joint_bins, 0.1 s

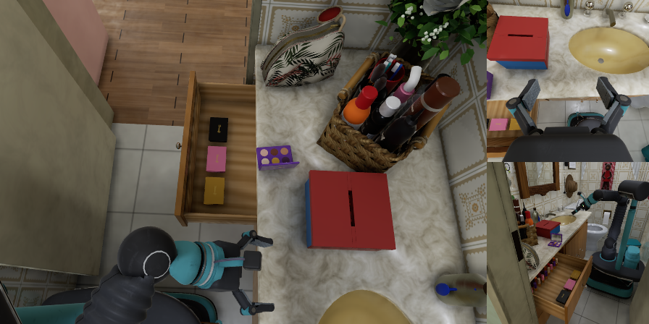R joints -64 -17 100 -49 77 -116, 370 251 432, 79 -5 -61, 1 -100 9, 96. Torso joints 89. Camera 300 218 1062, 3 36 -93, 100 3 4

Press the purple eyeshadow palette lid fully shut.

128 130 127 129 126 129 149 128
